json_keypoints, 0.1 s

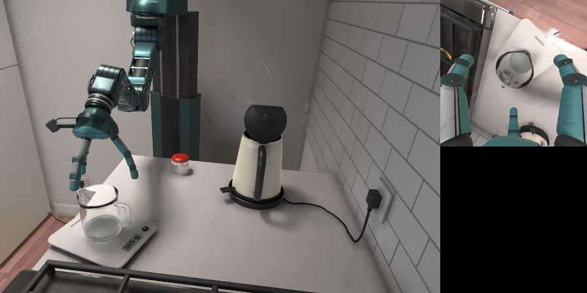R 694 286 175, 26 15 -95, -94 -18 -29, 148, tips 0 -84 153, 73 42 153, -73 42 153. Camera 1163 797 575, -83 -35 -43, -41 91 5
{"arm": {"points": [662.1, 268.7, 289.8, 772.5, 301.9, 199.5, 614.8, 271.0, 151.2], "thumb": [0.0, -84.2, 152.8], "index": [72.9, 42.1, 152.6], "middle": [-73.3, 42.3, 152.8]}}

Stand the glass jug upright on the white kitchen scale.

{"done": true}
